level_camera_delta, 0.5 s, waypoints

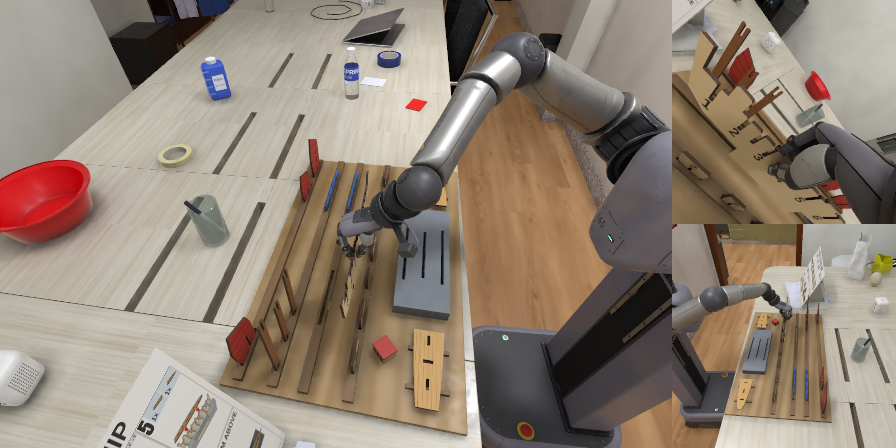R 9 546 438, -2 100 4, -97 -3 23, 0, tips 13 32 104, 20 43 105, 5 44 105, -9 36 48. Base. Camera 711, -4 73 69, 100 5 0

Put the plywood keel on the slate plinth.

R640535560505504502501t505532482i495482491m498485491r500500500 B500500500
